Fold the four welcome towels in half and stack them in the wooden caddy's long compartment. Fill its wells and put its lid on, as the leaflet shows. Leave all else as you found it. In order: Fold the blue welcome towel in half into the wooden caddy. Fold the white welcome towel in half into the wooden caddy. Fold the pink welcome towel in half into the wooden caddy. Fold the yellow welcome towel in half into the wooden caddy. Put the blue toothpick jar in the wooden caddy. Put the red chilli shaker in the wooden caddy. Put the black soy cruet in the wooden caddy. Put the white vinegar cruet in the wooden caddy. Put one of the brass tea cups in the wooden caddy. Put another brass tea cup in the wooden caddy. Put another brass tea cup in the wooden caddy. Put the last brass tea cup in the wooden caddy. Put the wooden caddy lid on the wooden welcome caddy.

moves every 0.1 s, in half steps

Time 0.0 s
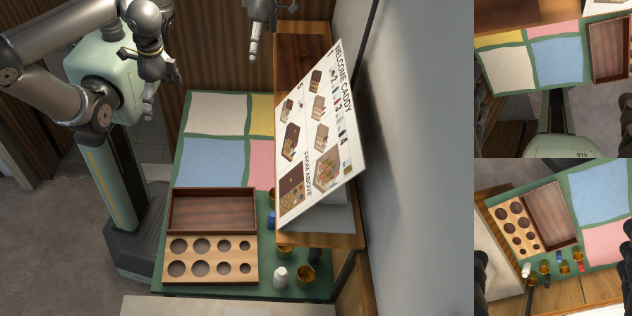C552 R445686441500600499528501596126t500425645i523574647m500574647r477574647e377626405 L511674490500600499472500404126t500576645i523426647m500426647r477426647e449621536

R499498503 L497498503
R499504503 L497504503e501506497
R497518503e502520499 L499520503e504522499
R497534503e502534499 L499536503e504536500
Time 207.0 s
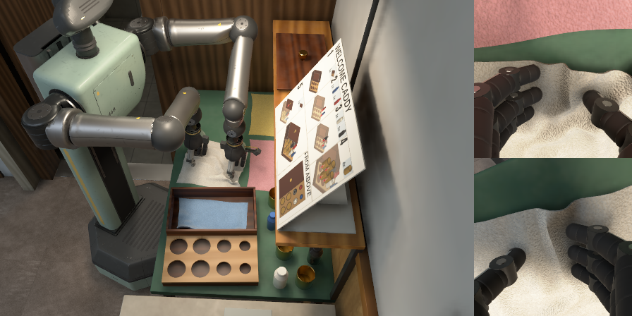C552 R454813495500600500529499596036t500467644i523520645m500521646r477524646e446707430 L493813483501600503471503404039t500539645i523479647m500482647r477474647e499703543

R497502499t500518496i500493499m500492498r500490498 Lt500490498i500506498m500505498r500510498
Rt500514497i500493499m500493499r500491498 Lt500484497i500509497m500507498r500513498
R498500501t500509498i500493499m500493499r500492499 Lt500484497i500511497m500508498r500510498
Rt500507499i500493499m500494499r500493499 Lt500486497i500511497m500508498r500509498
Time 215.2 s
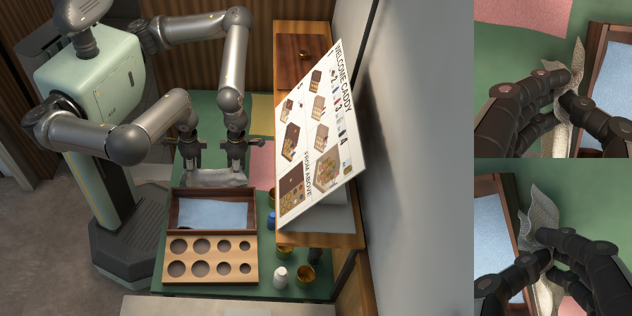C552 R454786462499600500500500600000t500489643i523494642m500507648r477498644e430683399 L495786463500600501501501400000t500514643i523506643m500497648r477505643e494687531

R497502482e491496486 L497502475
R498500488499498498500 L498500484
R497500493 L499498492
R499500498500500500500
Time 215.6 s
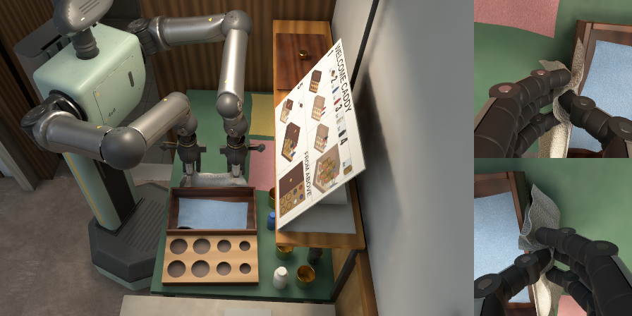C552 R454786459500600500499500600000t500489643i523494642m500507648r477498644e428682397 L495786459500600501501501400000t500514643i523506643m500497648r477505643e493688527

hold
hold
hold
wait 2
L497500499
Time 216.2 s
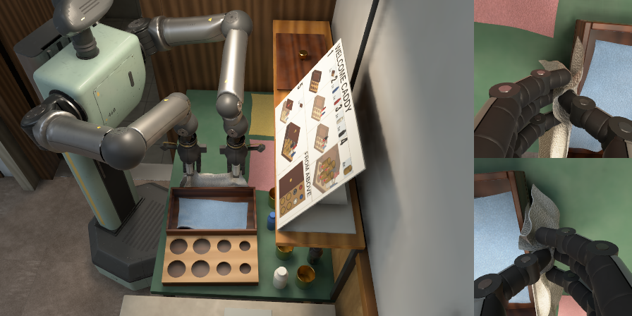C552 R455786459500600500499500600000t500489643i523494642m500507648r477498644e428683397 L495786459500600501501501400000t500514643i523506643m500497648r477505643e493688527

R497500497 L497502497
R497502493 L498502494
R498506488 L498504490
R499508485 L497508486
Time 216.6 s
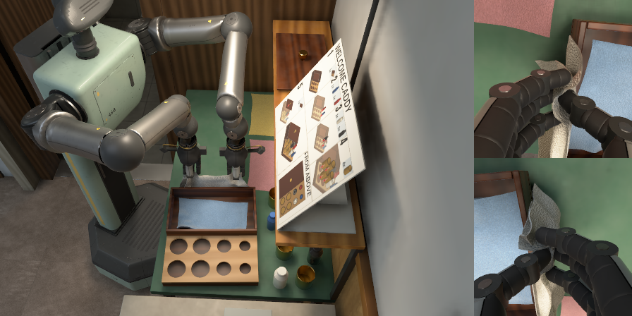C552 R455788457500600500499500600000t500489643i523494642m500507648r477498644e428683396 L495788457500600501501501400000t500514643i523506643m500497648r477505643e493688525

R498508484 L497510482
R499510479 L497510480
R498510477 L499508479r500502500
R498510477 L499508479
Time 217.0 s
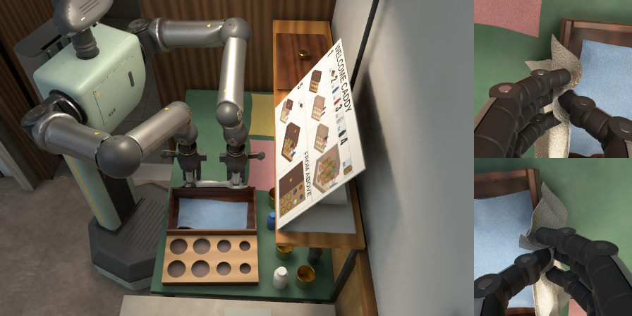C552 R455790452499600501499499600000t500489643i523494642m500507648r477498644e426685393 L495790452500600501501501400000t500514643i523506643m500497648r477505643e492690521

R499508479 L498510477
R499508479501500497500 L497510480t500488495r500502499
R498508477m500486494 L497508480
R498508477 L498506477i500502500
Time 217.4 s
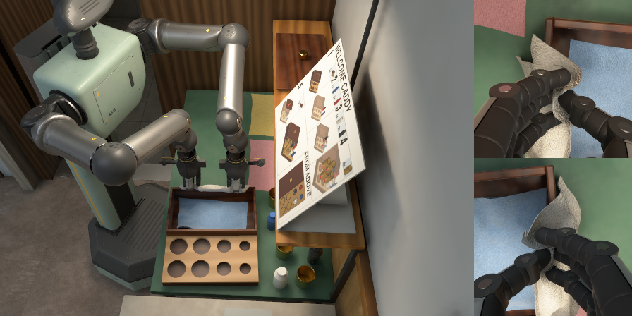C552 R455792447500600501499499600000t500489643i523494642m500507648r477498644e423686389 L495792448500600501501501400000t500514643i523506643m500497648r477506643e491692516

R498508477 L498506477
R499508479 L499508479
R499510479 L499510479
R499510479 L497510480
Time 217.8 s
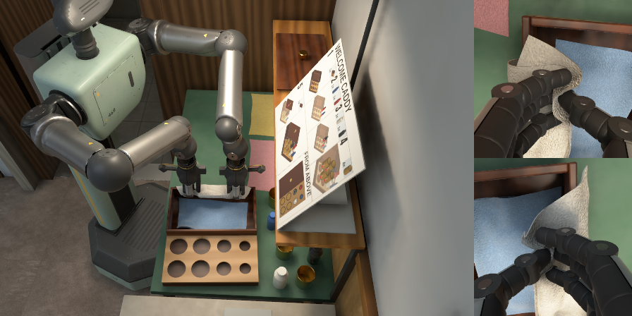C552 R455794442500600501499499600000t500489643i523494642m500507648r477498644e421688386 L495794443500600501501501400000t500514643i523507643m500497648r477506643e489694511

R499512481 L497512482i500501499
R498514484e495504493 L498514484
R498514484 L498514484
R499512481 L500514483
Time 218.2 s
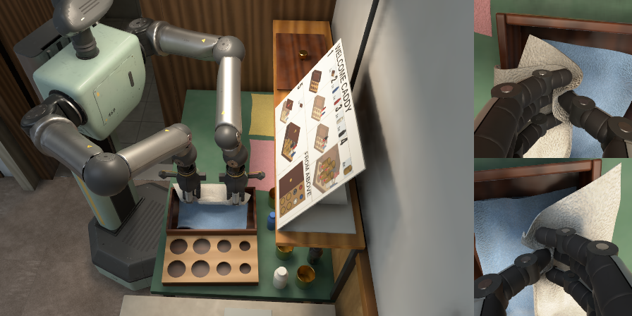C552 R455797438500600501499499600000t500489643i523494642m500507648r477498644e420689383 L495798438501600501501501400000t500514643i523508643m500497648r477506643e487697506

R499514481 L499514481
R499514481 L497512482
R498512484 L498510484
R498508488 L497508486
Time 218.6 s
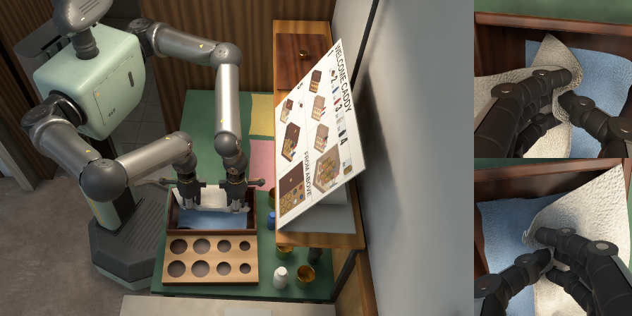C552 R455801434500600501499499600000t500489643i523494642m500507648r477498644e418691381 L495801434501600501501501400000t500514643i523508643m500497648r477506643e485699502

R498506490 L497506493
R500504494 L498504494
L499502498
R498498501 Lt500488495
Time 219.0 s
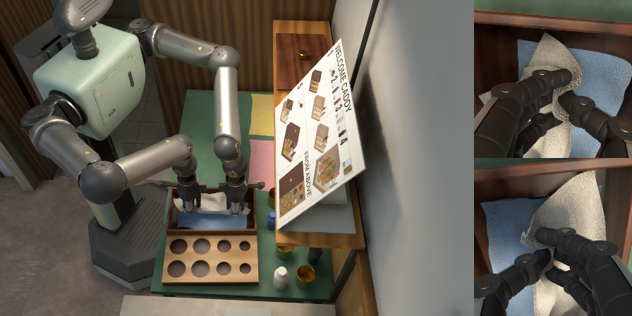C552 R455802432500600501499499600000t500489643i523494642m500507648r477498644e417692380 L495802433501600501501501400000t500514643i523508643m500496648r477507643e484701500

hold
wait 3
R500498504 L500498504501500502500
hold
L500498504
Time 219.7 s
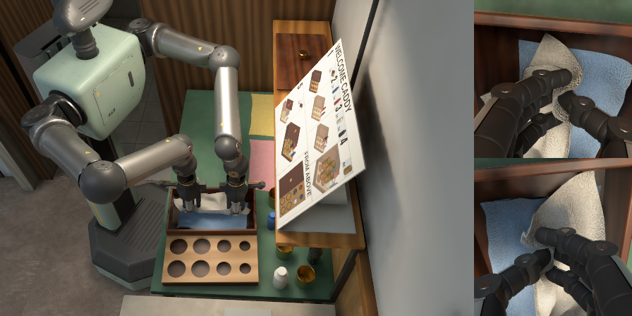C552 R455801433500600501499499600000t500489643i523494642m500507648r477498644e417692380 L495802433500600501501501400000t500514643i523508643m500496648r477507643e484701500

hold
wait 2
R500496504 L500494504
R498492507 L500490506
R497486510 L500484511
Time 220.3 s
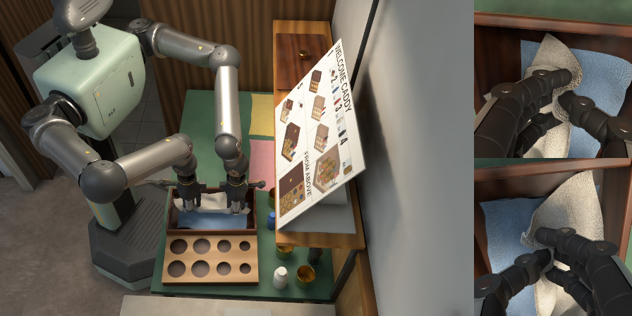C552 R455801433500600501499499600000t500489643i523494642m500507648r477498644e417691380 L495801433500600501501501400000t500514643i523508643m500496648r477507643e484700500

R498480511 L500480513
R499476513 L499478513
R497476516498502501500 L499476513
R497474514 L500472513
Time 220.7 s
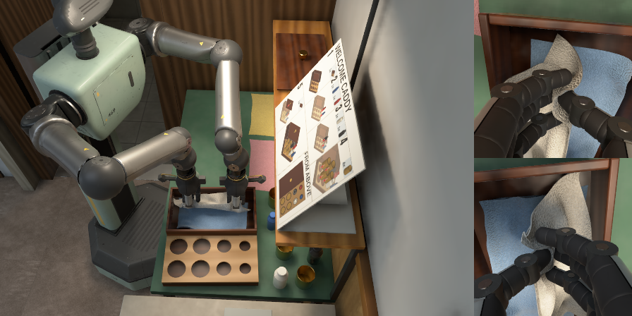C552 R455796435500600501499499600000t500489643i523494642m500507648r477498644e418689382 L495796436500600501501501400000t500514643i523508643m500496648r477507643e486697503

R498472511 L500472513
R500472511 L500474511
R499474509 L499472509
R498474507 L498472507
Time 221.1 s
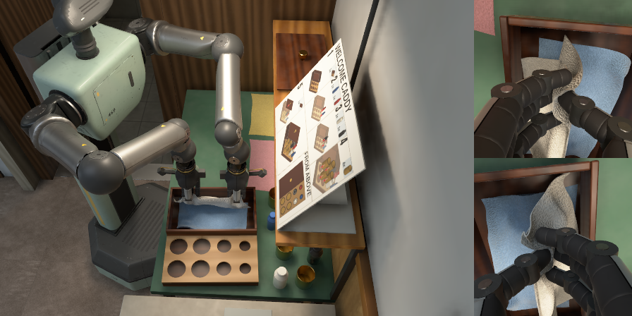C552 R455791437500600500500500600000t500489643i523494642m500507648r477498644e417685383 L496791438500600501501501400000t500514643i523508643m500496648r477507643e486693506

R498472507e495480504 L498472505
R498472507e495482504 L498472507
R498470505e493482503 L498470507
R498470505 L498472507
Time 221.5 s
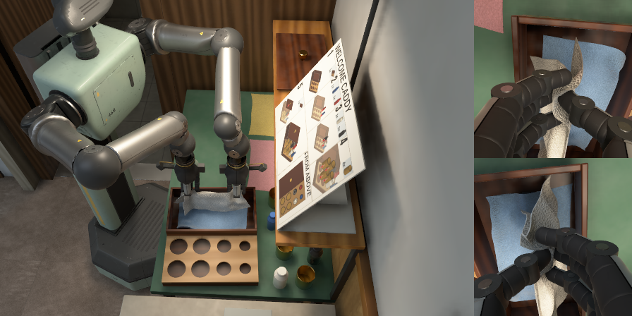C552 R455785438500600500500500600000t500489643i523494642m500507648r477498644e416681383 L495785439500600501501501400000t500514643i523508643m500496648r477507643e486690508

R498470505 L500472504
R498474505 L499474503e492476501
R499478503 L499476503e489472500
R499482503 L497480503e490478497
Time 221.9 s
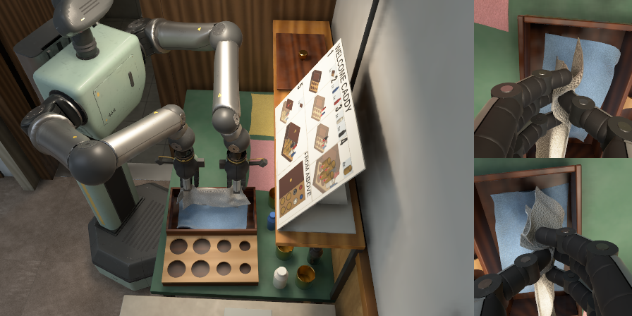C552 R455779439500600500500500600000t500489643i523494642m500507648r477498644e414678384 L496779439500600501501501400000t500514643i523508643m500496648r477507643e485685509

R499486503 L497488503e492486496
L499494503499500498500
hold
hold
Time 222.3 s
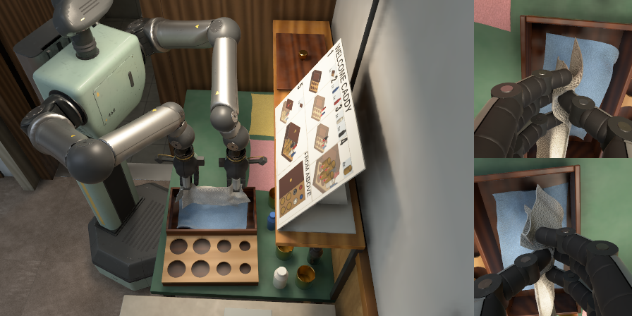C552 R455778439500600500500500600000t500489643i523494642m500507648r477498644e414677384 L495778439501600501501501400000t500514643i523508643m500496648r477507643e484682509

hold
hold
hold
hold
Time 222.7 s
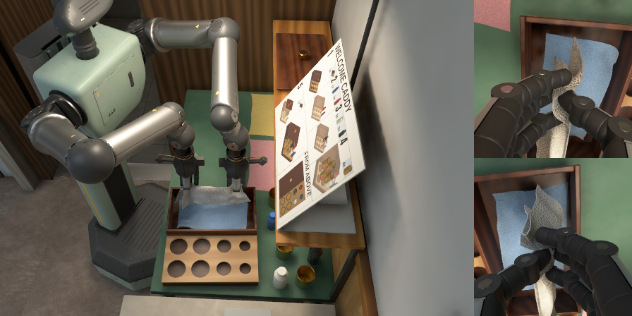C552 R455778439500600500500500600000t500489643i523494642m500507648r477498644e414677384 L495778439501600501501501400000t500514643i523508643m500496648r477507643e484682509

hold
hold
hold
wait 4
R498494505 L500492504
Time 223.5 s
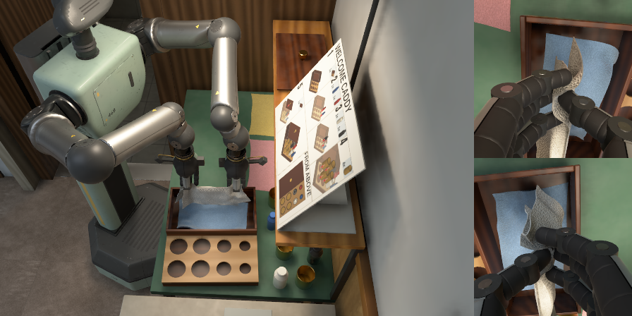C552 R455778439500600500500500600000t500489643i523494642m500507648r477498644e414677384 L495778439501600501501501400000t500514643i523508643m500496648r477507643e484682509

R497488510 L499486509
R499480515 L497480516
R499476520500498500500 L500476522
R498474524 L499474526
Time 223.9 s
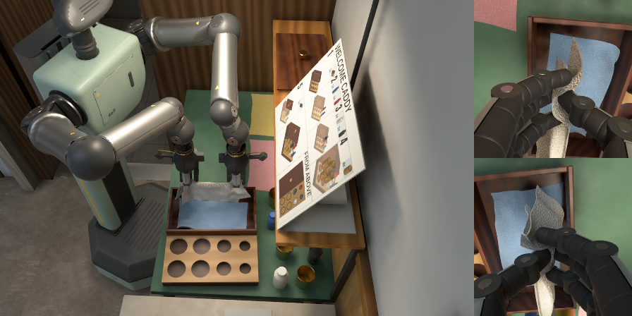C552 R455774441500600500499500600000t500489643i523494642m500507648r477498644e414675385 L495774442501600501501501400000t500514643i523508643m500496648r477507643e484680512

R498474529 L498474529
R499478530 L498478529498502501500
R499484530 L499484530
R499490532 L499490532
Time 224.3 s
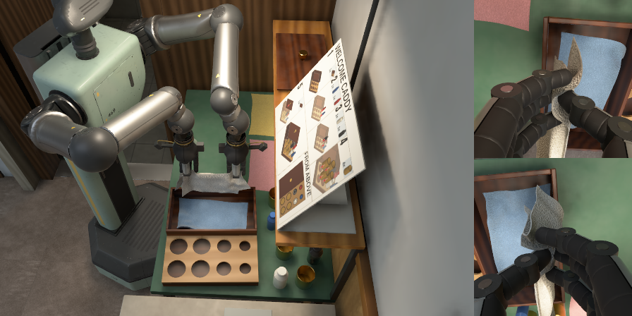C552 R455770447500600500499500600000t500489643i523494642m500507648r477498644e416673389 L495770448500600500500500400000t500514643i523508643m500496648r477507643e486677519

R498496535 L500496534
R498500539 L500498539
R498500541e522496530 L498500541
R498500539 L498500541
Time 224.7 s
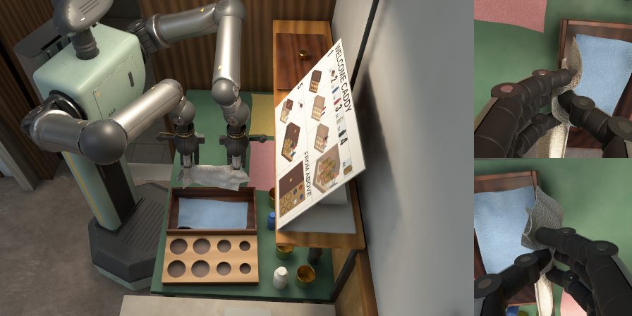C552 R455770455500600500499500600000t500489643i523494642m500507648r477498644e420672395 L495770455500600500500500400000t500514643i523508643m500496648r477507643e488676526

R499502537 L500502539
R499504530 L499504530
R498508522 L498508522
R497520516 L497520516
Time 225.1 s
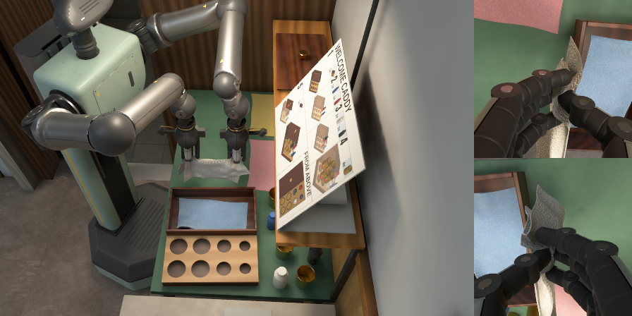C552 R455771462500600500499500600000t500489643i523494642m500507648r477498644e424672399 L495771462500600500500500400000t500514643i523508643m500496648r477507643e490676533

R498530511 L498530511
R496536508 L498536507
R497536503 L499534503
R497534497 L497534497
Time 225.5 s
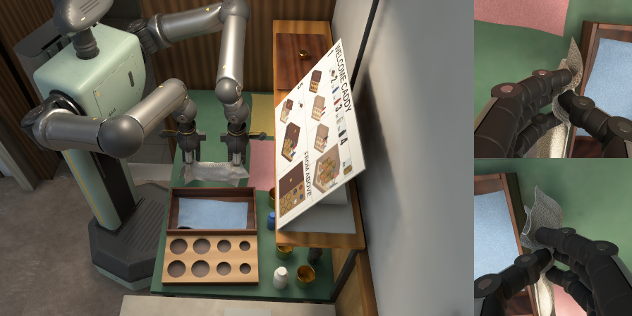C552 R455778464500600500499500600000t500489643i523494642m500507648r477498644e428677401 L495778464500600500500500400000t500514643i523508643m500496648r477507643e492681533

R498530490500500500500 L496530491
R498524484 L498524484
R497520480e496506491 L497518482
R496514484e496504491 L496514484
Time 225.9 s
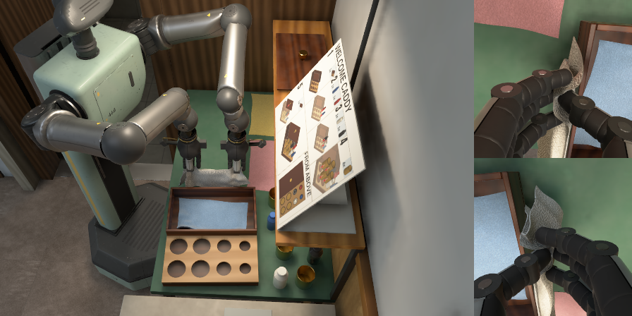C552 R455784461500600501499499600000t500489643i523494642m500507648r477498644e428680399 L495784461500600500500500400000t500514643i523508643m500496648r477507643e492684529

R498508488 L496508489
R498504494 L498502494
L499500498
hold
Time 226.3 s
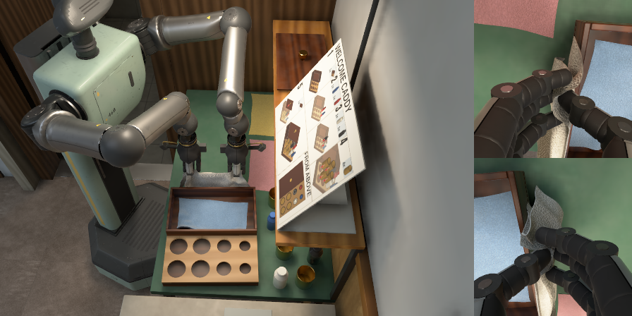C552 R455786459500600501499499600000t500489643i523494642m500507648r477498644e428681398 L495786459500600500500500400000t500514643i523508643m500496648r477507643e492685527

L498498501
hold
hold
R497498499
L497498499
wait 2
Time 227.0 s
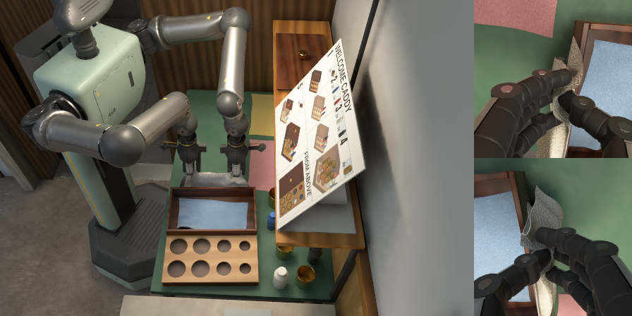C552 R455786459500600501499499600000t500489643i523494642m500507648r477498644e428681398 L495786459500600500500500400000t500514643i523508643m500496648r477507643e492685527

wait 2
R497502499 L497500499
R498504494 L498504494
R498506490 L496506491
R497508486 L498508488
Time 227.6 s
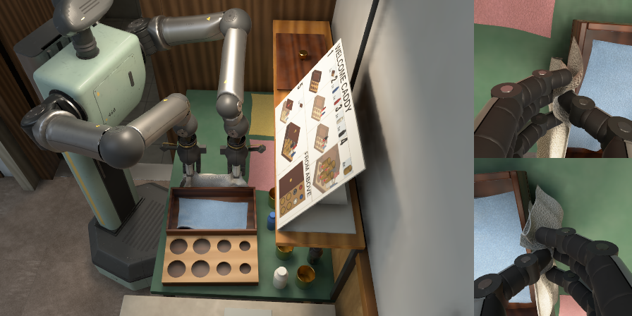C552 R455787458500600501499499600000t500489643i523494642m500507648r477498644e427681397 L495787458500600500500500400000t500514643i523508643m500496648r477507643e492686526

R498512484 L497512486500498500500
R498514484 L498514484
R498512484 L497512482
R497512482 L497512482500500500500
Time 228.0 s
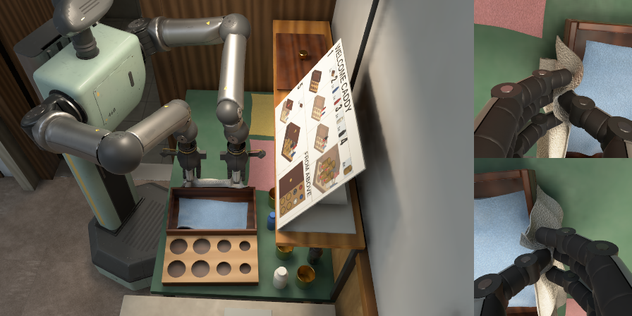C552 R455790454500600501499499600000t500489643i523494642m500507648r477498644e426683394 L495790454500600500501500400000t500514643i523508643m500496648r477507643e492688522

R497512482 L496512482
R499512481 L497512482
R499512481 L497512482
R499510481 L497510482
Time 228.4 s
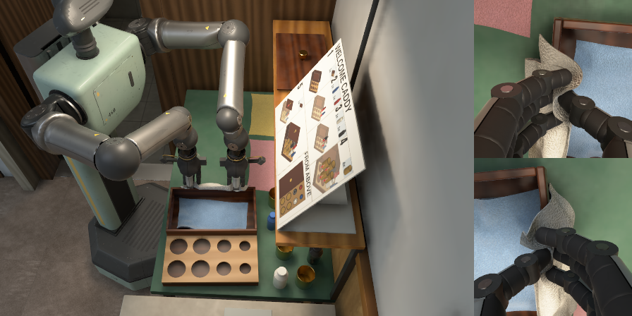C552 R455793450500600501499499600000t500489643i523494642m500507648r477498644e425685391 L495793450500600500501500400000t500514643i523508643m500496648r477507643e491690517

R497510480 L497510482
R497510480 L497510482
R499510481 L497510482
R499512481 L499510481
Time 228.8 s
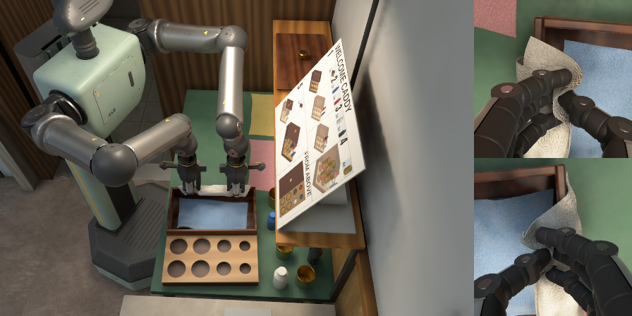C552 R455795445500600501499499600000t500489643i523494642m500507648r477498644e423687388 L495795446500600500501500400000t500514643i523508643m500496648r477507643e490693513

R497512482 L500512483
R498512484 L499512485
R499512485 L496514484
R499514485 L496514484
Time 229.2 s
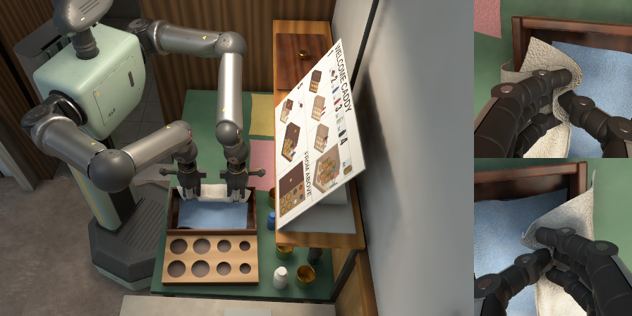C552 R455798441500600501499499600000t500489643i523494642m500507648r477498644e422689386 L495798442500600500501500400000t500514643i523508643m500496648r477507643e488695509

R500514483 L498514484500500500500
R499514481e495506493 L500512483
R498514484e495504493 L498512484
R498512484 L498512484
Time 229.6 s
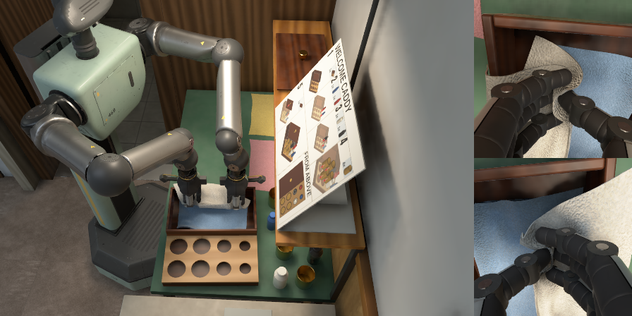C552 R455802437500600501499499600000t500489643i523494642m500507648r477498644e421690384 L495801438500600501501501400000t500514643i523508643m500496648r477507643e486698504

R498510484497500499500 L498512484
R499508481 L497508482496500500500
R499506479496500500500 L499506481494498500500
R499502479494500500500 L499502481494498500500
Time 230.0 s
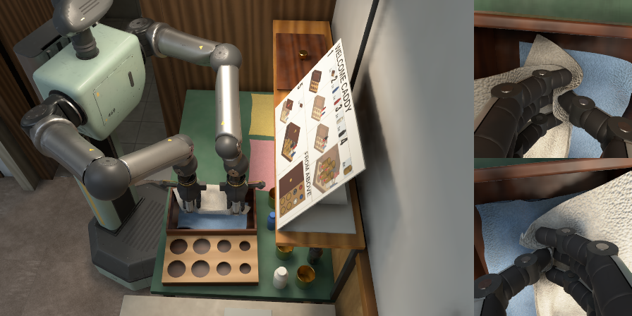C552 R455804432500600499499501600000t500489643i523494642m500507648r477498644e419691382 L495804433500600498501498400000t500514643i523508643m500496648r477507643e485700501

R499500481494500500500 L499500479494500500500
R499500481493500498500 L499500479494500500500
R499500479491500499500 L497500480493500498500
R499498479492500501500 L499498481491500499500
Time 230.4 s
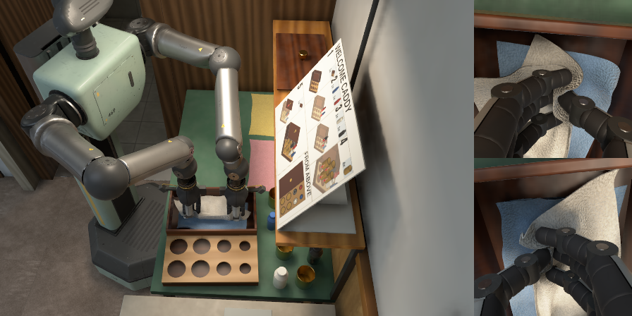C552 R455804428500600493499507600000t500489643i523494642m500507648r477498644e419691382 L495804428500600494501494400000t500514643i523508643m500496648r477507643e484702500

R499498485492502501500 L498498484492500501500
R498498488492502501500 L499498485492500501500
R498498490494500500500 L498498490494500500500
R500498494 L500498494496500500500
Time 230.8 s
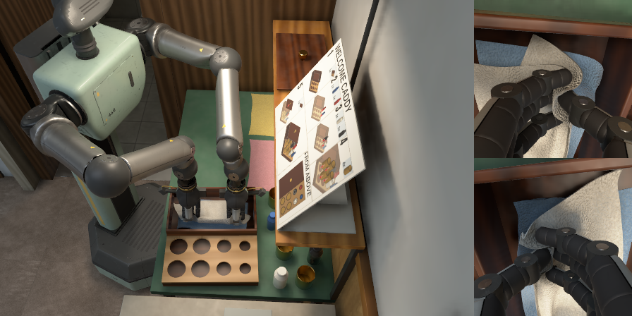C552 R455804424500599488499512599000t500489643i523494642m500507648r477498644e420690383 L495804424500599489501489401000t500514643i523508643m500496648r477507643e485703500

hold
L498498501
hold
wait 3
L500498504
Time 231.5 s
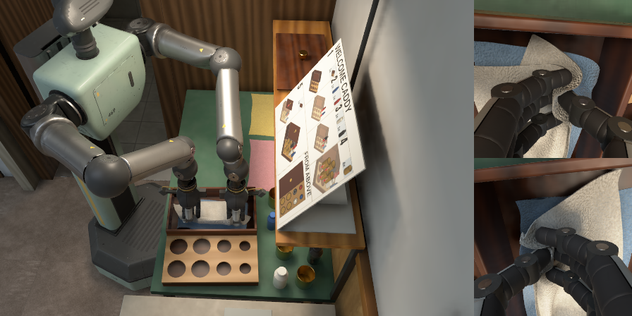C552 R455804424500599488499512599000t500489643i523494642m500507648r477498644e420690383 L495804424500599488501488401000t500514643i523508643m500496648r477507643e485703500

hold
R500498504
hold
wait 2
R498496505 L498496505
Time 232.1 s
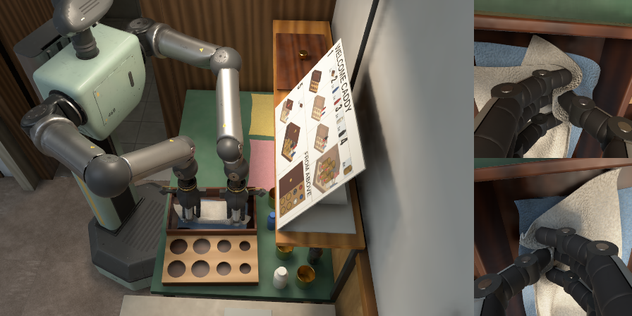C552 R455804424500599488499512599000t500489643i523494642m500507648r477498644e420690383 L495804424500599488501488401000t500514643i523508643m500496648r477507643e485703501

R498492507 L499492509502500499500
R498486511502500499500 L500486513504500499500
R499482515504500499500 L500482517504500500500
R500478517504500500500 L501478519504500500500
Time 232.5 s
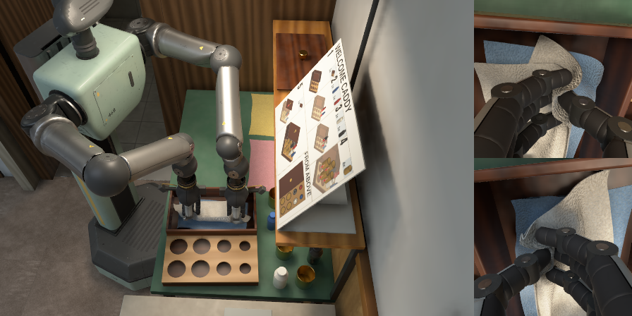C552 R455802426500599490499510599000t500489643i523494642m500507648r477498644e419689383 L495802426500599490501490401000t500514643i523508643m500496648r477507643e485701501

R499476520504500500500 L501474521504500500500
R500474522506500500500e494484502 L500474522504500500500
R499474520506500500500 L500474523506500500500
R499474520504500500500 L500474522506500500500
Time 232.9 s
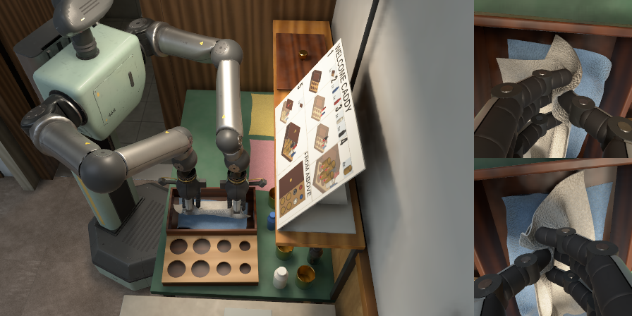C552 R455797430500600494499506600000t500489643i523494642m500507648r477498644e418685384 L496797430500600494501494400000t500514643i523508643m500496648r477507643e486697503

R499474520504500500500 L501472519506500500500e494474502
R499472520 L501472519
R498470518504500499500 L499470520504502499500
R499468520 L499468520
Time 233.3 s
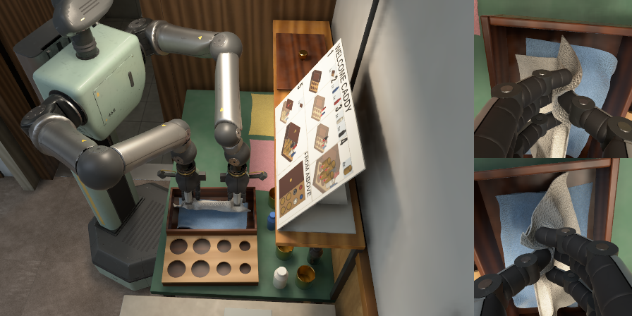C552 R455791434500600497499503600000t500489643i523494642m500507648r477498644e417683384 L496791434500600497501497400000t500514643i523508643m500496648r477507643e485691505

R498466518503500501500 L498466518
R498466518 L500466517503500501500
R498466518 L500466517
R498470518502500499500 L498468518502500499500
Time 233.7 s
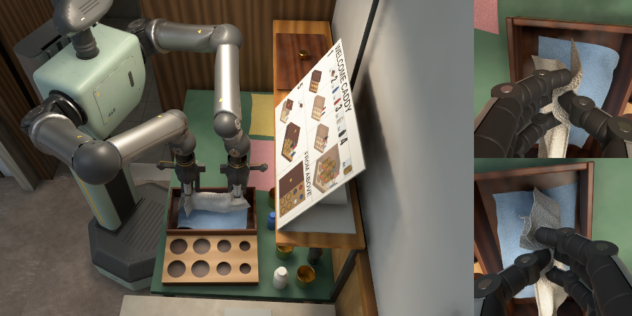C552 R455784437500600498499502600000t500489643i523494642m500507648r477498644e416679385 L496784438500600499500499400000t500514643i523508643m500496648r477507643e485687508

R498474518 L498472518
R499480520503500501500 L499480520503500501500
R498486522 L500486522
R499492526 L500492523502500499500
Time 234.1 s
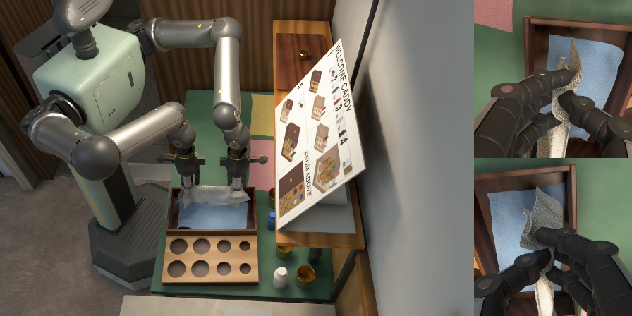C552 R455779441500600499499501600000t500489643i523494642m500507648r477498644e416677386 L496779442500600500500500400000t500514643i523508643m500496648r477507643e486683512

R499496530502500499500 L499496526
R497496533e513494518 L498496529
R498498535 L499498530
R498500535 L499498530
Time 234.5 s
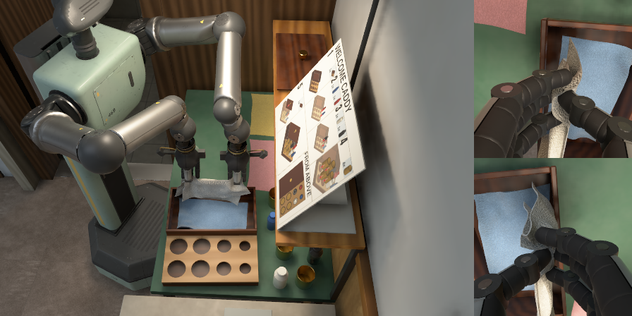C552 R455779448500600500499500600000t500489643i523494642m500507648r477498644e419676390 L496779447500600500500500400000t500514643i523508643m500496648r477507643e488682517

R497502531 L500500528
R497506527 L498506524
R498510522 L497510520
R498508518 L497508516
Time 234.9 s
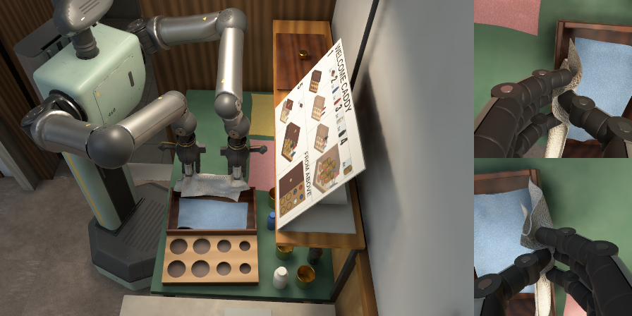C552 R455780454500600500499500600000t500489643i523494642m500507648r477498644e423677394 L496780452500600500500500400000t500514643i523508643m500496648r477507643e490683521

R500506511 L500506511
R498502505
hold
R498498501 L496498501
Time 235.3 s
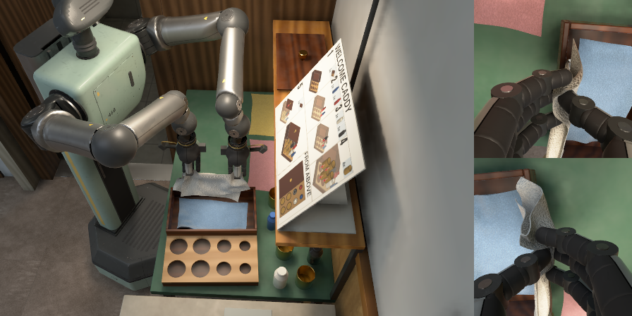C552 R455781455500600500499500600000t500489643i523494642m500507648r477498644e424678395 L496781454500600500500500400000t500514643i523508643m500496648r477507643e490683523

hold
hold
hold
hold
R497498499 L499500498
